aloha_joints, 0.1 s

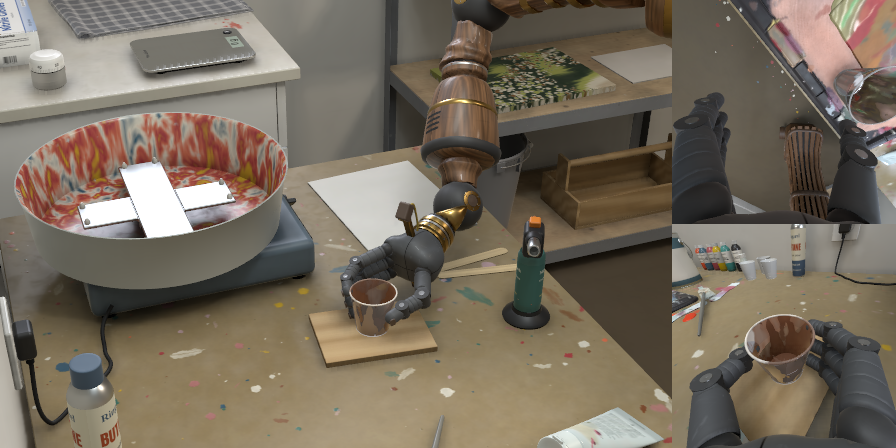R joints -51 59 106 -80 -37 -127, 406 -537 46, 95 -20 -25, -22 -98 -3, 54, tips 0 -38 145, 23 33 147, 0 33 146, -23 31 146. L joints 53 0 62 0 -115 90, 699 237 176, 0 0 -100, 0 -100 0, 126, tips 0 76 145, 23 -74 147, 0 -74 147, -23 -74 147. Torso joints 734. Camera 1559 -47 924, -78 -37 -51, -42 91 -1
[0.924, 0.000, 1.076, 0.000, -2.001, 1.571, 1.00, 0.000, 0.076, 0.145, 0.023, -0.074, 0.147, 0.000, -0.074, 0.147, -0.023, -0.074, 0.147, -0.890, 1.033, 1.852, -1.398, -0.654, -2.224, 0.43, 0.000, -0.038, 0.145, 0.023, 0.033, 0.147, 0.000, 0.033, 0.146, -0.023, 0.031, 0.146, 0.734]

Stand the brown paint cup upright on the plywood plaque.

[0.925, 0.000, 1.074, 0.000, -1.999, 1.571, 1.00, 0.000, 0.076, 0.145, 0.023, -0.074, 0.147, 0.000, -0.074, 0.147, -0.023, -0.074, 0.147, -0.890, 1.036, 1.852, -1.396, -0.655, -2.225, 0.49, 0.000, -0.043, 0.145, 0.023, 0.038, 0.147, 0.000, 0.038, 0.146, -0.023, 0.036, 0.146, 0.734]
